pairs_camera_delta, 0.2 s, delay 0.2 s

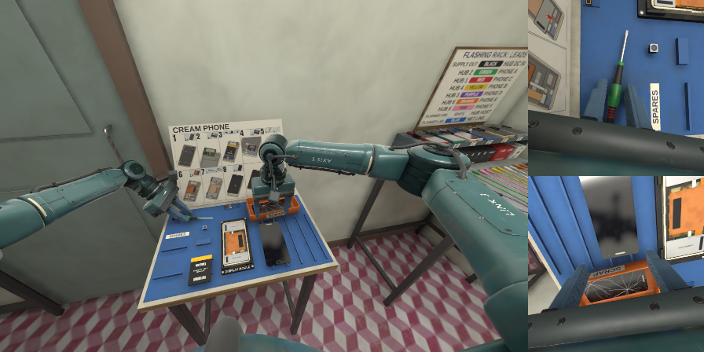R 24 108 538, 0 82 57, -98 12 -17, 80. L -268 135 604, 55 68 48, 0 58 -82, 25. Base. Camera 481, 0 -82 -58

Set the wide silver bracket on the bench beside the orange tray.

R: position x=+0 y=+0 z=+0 | L: position x=+0 y=+5 z=+4 rotation rx=+0.1 ry=-0.1 rz=+0.0
